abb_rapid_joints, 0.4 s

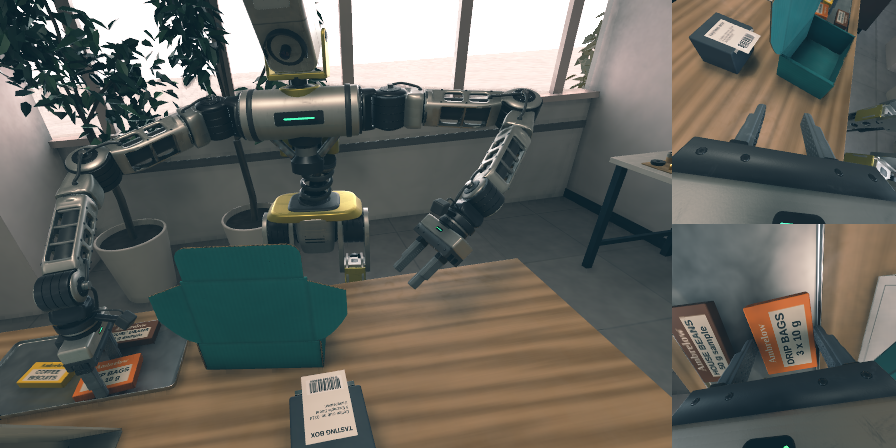R joints 74 51 -103 67 -90 63 -90, 496 -385 25, 0 0 -100, 96 29 0, 79. L joints 83 83 -109 117 -53 33 -68, 384 223 158, 27 -72 -65, -94 -35 0, 50. Torso joints 468. Base. Camera 943 115 584, -88 -5 -48, -2 100 -6
T_ROB_R: MoveAbsJ [74.4,50.9,-102.7,66.9,-89.6,63.5,-89.7], vmax, fine, tool0;
T_ROB_R: g_MoveTo 79.2;
T_ROB_L: MoveAbsJ [83.1,82.7,-109.2,116.7,-53.2,32.8,-67.6], vmax, fine, tool0;
T_ROB_L: g_MoveTo 49.9;
Set_torso [468.0];
Set_base [0.0,0.0,0.0];

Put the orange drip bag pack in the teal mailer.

T_ROB_R: MoveAbsJ [75.6,51.8,-102.5,68.4,-89.8,64.6,-89.1], vmax, fine, tool0;
T_ROB_R: g_MoveTo 70.1;
T_ROB_L: MoveAbsJ [83.1,82.7,-109.2,116.7,-53.2,32.8,-67.7], vmax, fine, tool0;
